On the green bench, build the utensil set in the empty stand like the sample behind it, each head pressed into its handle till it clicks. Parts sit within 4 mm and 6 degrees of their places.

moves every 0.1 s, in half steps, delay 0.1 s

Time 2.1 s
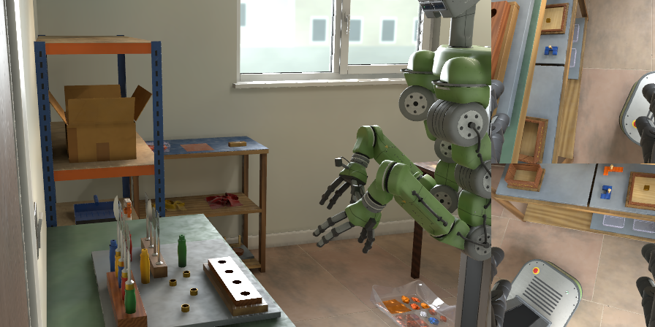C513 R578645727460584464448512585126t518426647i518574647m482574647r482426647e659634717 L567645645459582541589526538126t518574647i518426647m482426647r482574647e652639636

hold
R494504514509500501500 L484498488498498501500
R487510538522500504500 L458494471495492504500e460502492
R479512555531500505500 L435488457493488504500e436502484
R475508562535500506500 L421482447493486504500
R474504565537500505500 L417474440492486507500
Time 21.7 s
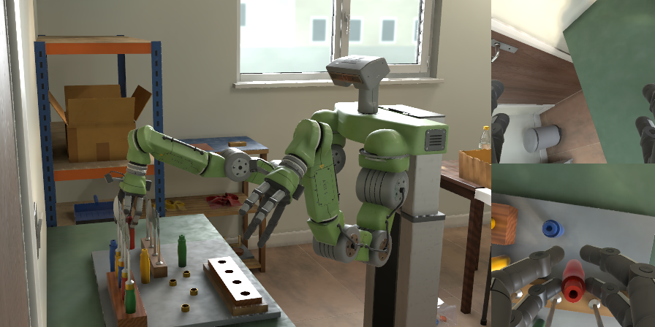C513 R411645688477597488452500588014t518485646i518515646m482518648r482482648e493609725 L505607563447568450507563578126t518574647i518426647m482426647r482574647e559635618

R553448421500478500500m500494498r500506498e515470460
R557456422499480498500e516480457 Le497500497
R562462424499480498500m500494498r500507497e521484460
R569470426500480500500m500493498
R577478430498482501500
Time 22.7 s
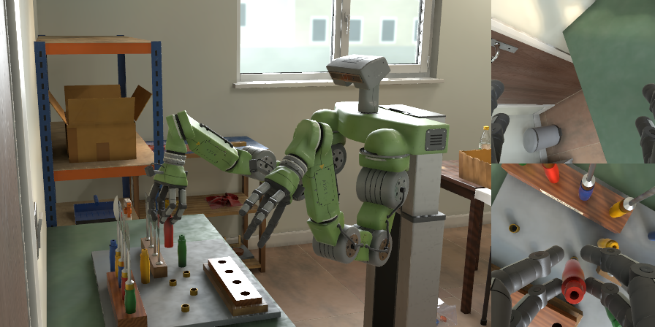C513 R447632650482596481425499566014t518484646i518515646m482518647r482483647e511606707 L505607562447568450507563578126t518574647i518426647m482426647r482574647e559635618

R602534479499488498500m500490497
R603530481501490497500r500510497
R603526481501490497500
R605524480501492497500m500490496e554532500
R600526479499492498500m500489496r500511496
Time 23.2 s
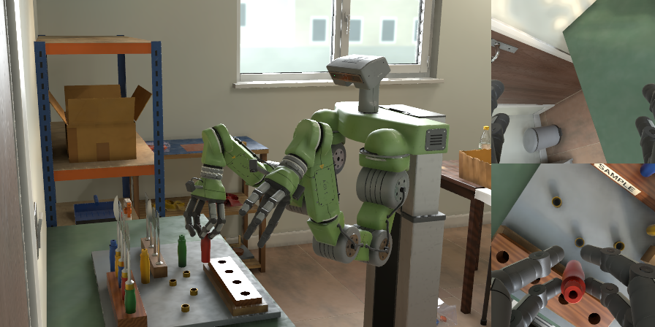C513 R474640642484596479418500558014t518484646i518515646m482517647r482482647e527617707 L505607563447568450507563578126t518574647i518426647m482426647r482574647e559635618

R583532483499494498500
R559536488501496497500r500512496
R532532496m500489496
R513522500500498500500m500488496
R503514501r500513495
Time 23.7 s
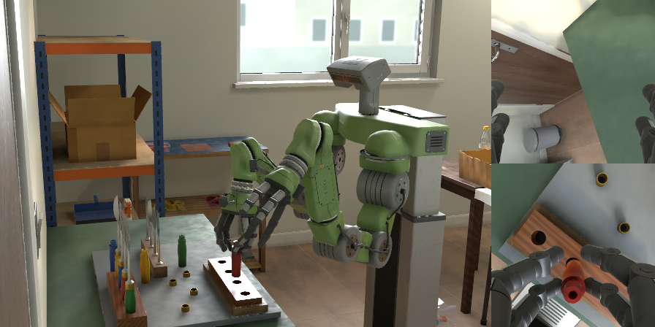C513 R493648638486597478416500554014t518484646i518515646m482517647r482482647e537626708 L505607563447568450507563578126t518574647i518426647m482426647r482574647e559635618

R501508502
hold
Rm500487496r500513495
Rr500514495
hold
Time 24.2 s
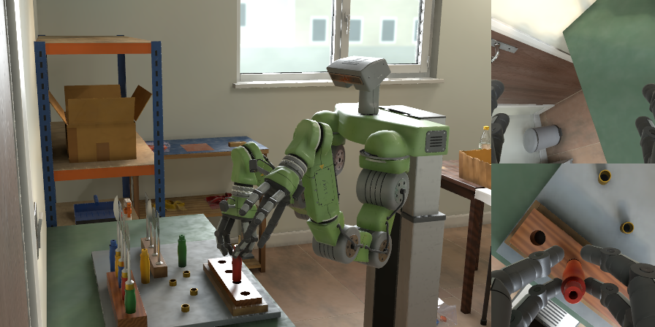C513 R493650638486597478415500553014t518484646i518515646m482517647r482483647e538627709 L505607563447568450507563578126t518574647i518426647m482426647r482574647e559635618

Rm500486495
hold
R501502504r500515494
R501506504
R501508504m500485494
R501508504r500515494
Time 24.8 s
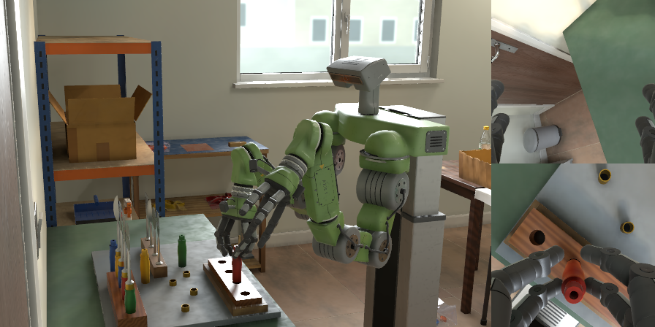C513 R493651638486597478415500553014t518484646i518515646m482517647r482483647e538628709 L505607563447568450507563578126t518574647i518426647m482426647r482574647e559635618

R501508502m500484494
R501508502r500516494
R501508502
R501508504m500484494
R503508503
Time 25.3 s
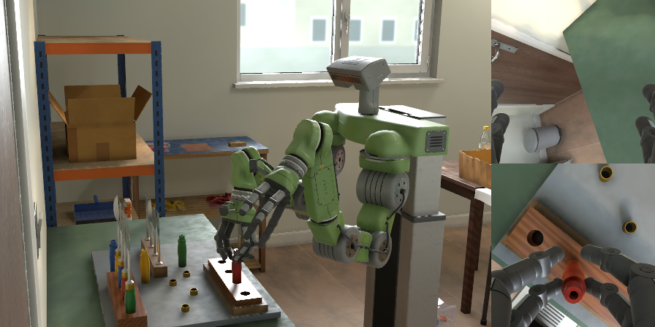C513 R493654638486597478415500553014t518484646i518515646m482517647r482483647e538630709 L505607563447568450507563578126t518574647i518426647m482426647r482574647e559635618

R503510503
R503510501m500483493r500517493
R501508502
R501508504
R501508504m500482493
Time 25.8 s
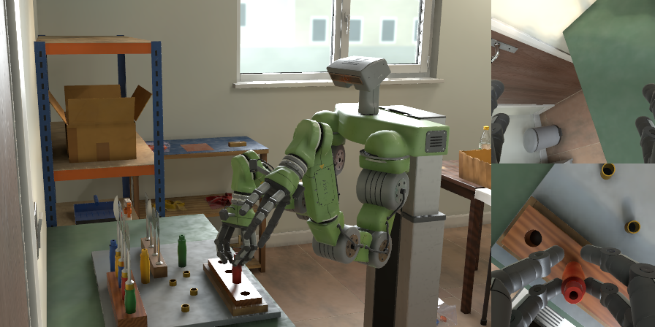C513 R493657638486597478415500553014t518484646i518515646m482517647r482483647e538632710 L505607563447568450507563578126t518574647i518426647m482426647r482574647e559635618

R501506504r500518493
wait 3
Rr500519493
Rt500497500i500504500m500485493r500515493
Rt500491500i500509500m500491494r500509494
Rt500488500i500512500m500496495r500504495
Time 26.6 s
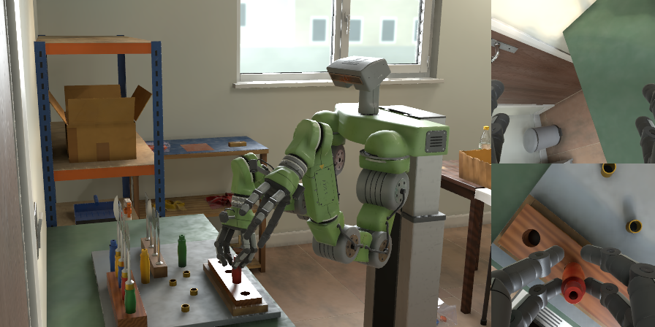C513 R493658638486597478415500553018t518483646i518517646m482517647r482483647e538633710 L505607563447568450507563578126t518574647i518426647m482426647r482574647e559635618

Ri500510500m500498496r500502496
Rm500500497r500500497
Rm500502499r500499499
Rm500503500r500497500
Rm500505501r500496501
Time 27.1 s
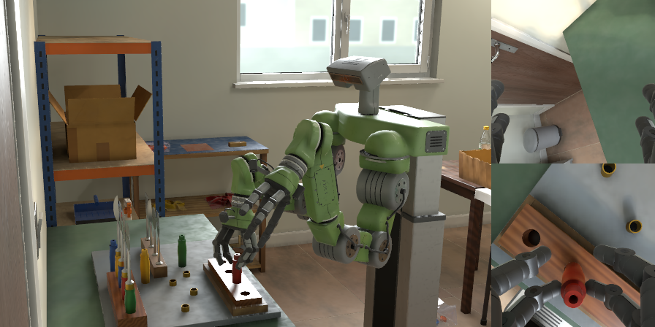C513 R493658638486597478415500553040t518472646i518528646m482519643r482481643e538633710 L505607563447568450507563578126t518574647i518426647m482426647r482574647e559635618

R503494503m500507503r500493503
R507478508m500507503r500493503
R509462514
R503458516496502501500r500497501
R490464514493502504500
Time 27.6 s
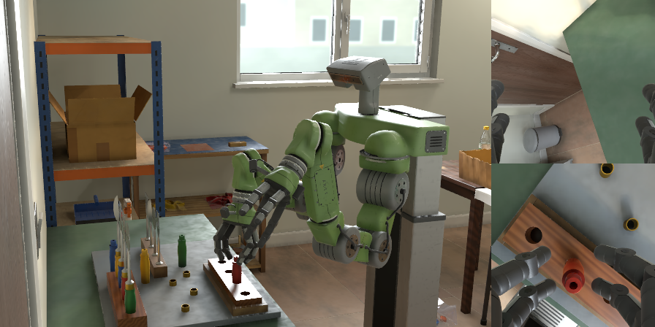C513 R494653640486596478415500553040t518472646i518528646m482527646r482473646e539629711 L505607563447568450507563578126t518574647i518426647m482426647r482574647e559635618

R462472512486504509500
R438482511478508515500t500502500i500498500m500499500r500501500
R428508510474510516500t500503499i500495499m500495499r500505499
R428534510472510519500t500501500i500499500m500499500r500501500
R428552510473510521500t500503499i500496499m500496499r500504499
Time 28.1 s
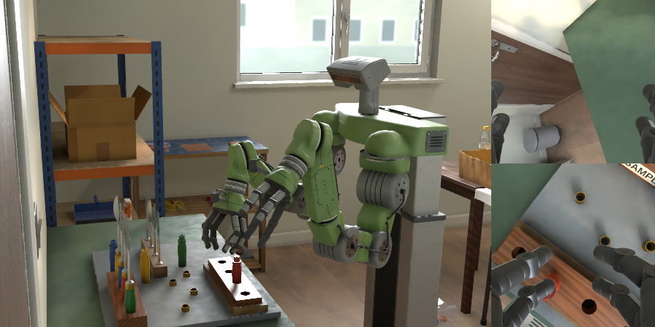C513 R482649641476591465418500558037t518473646i518527646m482526646r482474646e536635714 L505607563447568450507563578126t518574647i518426647m482426647r482574647e559635618

R433564508473508521500t500499501i500501501m500502501r500498501
R448578501475508520500
R465588494480506517500t500499501
R481576493485504513500i500501500r500499500
R491554492492504509500
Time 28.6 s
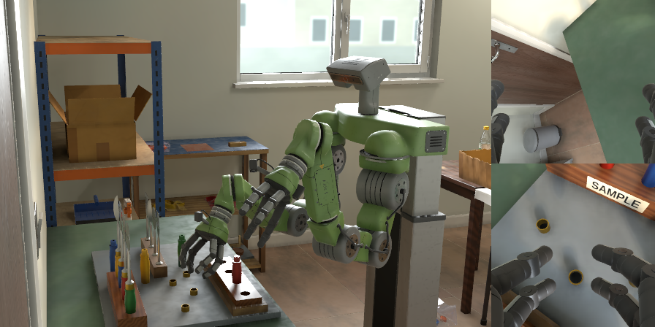C513 R466667641459576449423500564037t518473647i518526647m482526647r482474647e537657723 L505607563447568450507563578126t518574647i518426647m482426647r482574647e559635618

R496534495495502504500
R499520498
R500510500
R500504500
R501502502
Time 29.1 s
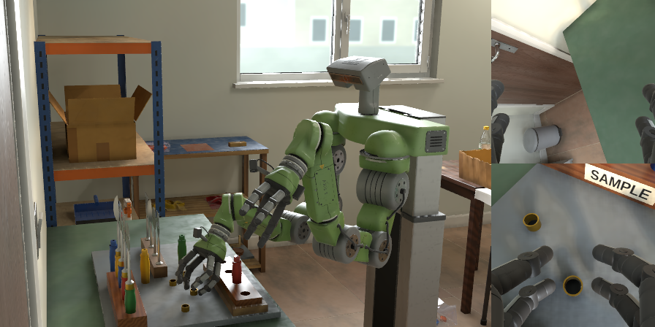C513 R464676640455572447424500565036t518474647i518526647m482526647r482473647e539662725 L505607563447568450507563578126t518574647i518426647m482426647r482574647e559635618

hold
hold
Re494506494
hold
hold
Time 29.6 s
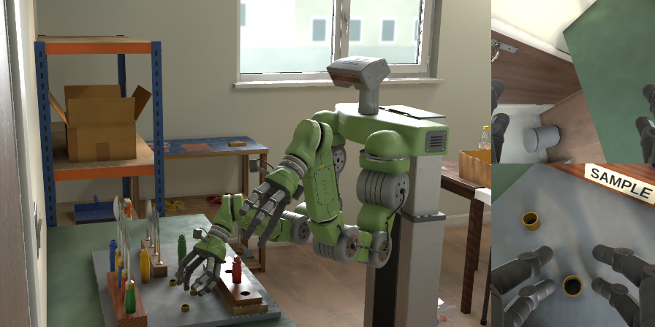C513 R464676640455572447424500565036t518474647i518526647m482526647r482473647e539663725 L505607563447568450507563578126t518574647i518426647m482426647r482574647e559635618

R503498503t500501500i500499500m500499500
Rt500503500i500497500m500497500r500503500
Rt500509500i500491500m500492500r500508500
Rt500506500i500490500m500490500r500511500
Rt500506500i500495500m500495500r500505500
